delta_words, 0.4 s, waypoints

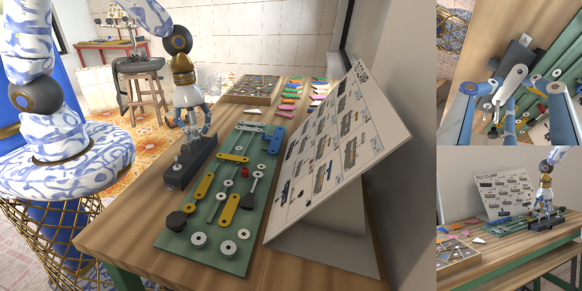R -87 317 597, 7 100 -5, 93 -8 -35, 38, tips 0 -20 146, 25 18 145, -26 17 145. Base. Camera 1246, -3 52 85, 100 6 0

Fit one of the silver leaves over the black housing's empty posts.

R down 3 tipaway 0 close 15t500508497i497493498m503495499 B500500500
